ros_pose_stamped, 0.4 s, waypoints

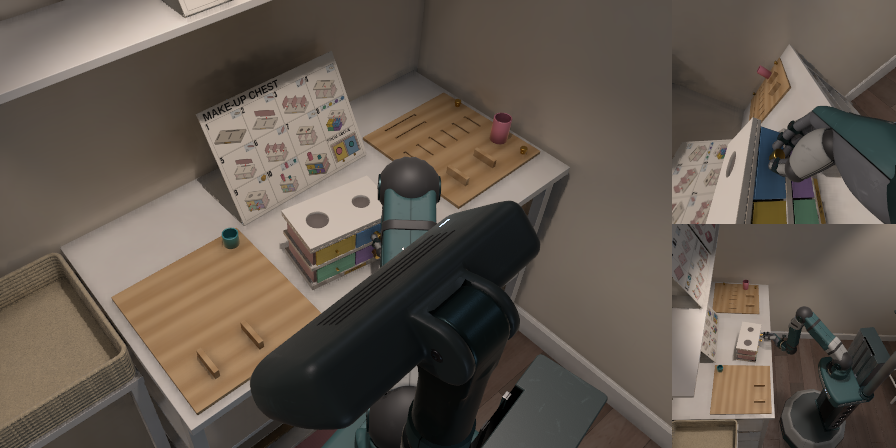R 426 -424 884, 95 -31 0, -27 -84 -46, 11, tips 16 34 124, 24 60 125, 6 60 125. Base. Camera -147 391 1980, 45 -52 -73, -75 -66 0
pose: {position: {x: 0.4259, y: -0.4238, z: 0.8840}, orientation: {x: -0.652, y: 0.274, z: -0.705, w: 0.059}}
gripper: {position: 0.0111}
thumb: {thumb_x: 0.0156, thumb_y: 0.0337, thumb_z: 0.1241}
index: {index_x: 0.0242, index_y: 0.0599, index_z: 0.1249}
middle: {middle_x: 0.0064, middle_y: 0.0598, middle_z: 0.1247}
base: {forward: 0.0000, left: 0.0000, turn_left: 0.000}

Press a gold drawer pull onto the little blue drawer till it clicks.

pose: {position: {x: 0.4267, y: -0.4242, z: 0.8840}, orientation: {x: -0.652, y: 0.272, z: -0.705, w: 0.060}}
gripper: {position: 0.0162}
thumb: {thumb_x: 0.0154, thumb_y: 0.0301, thumb_z: 0.1243}
index: {index_x: 0.0248, index_y: 0.0633, index_z: 0.1251}
middle: {middle_x: 0.0066, middle_y: 0.0631, middle_z: 0.1252}
base: {forward: -0.0001, left: 0.0000, turn_left: 0.000}
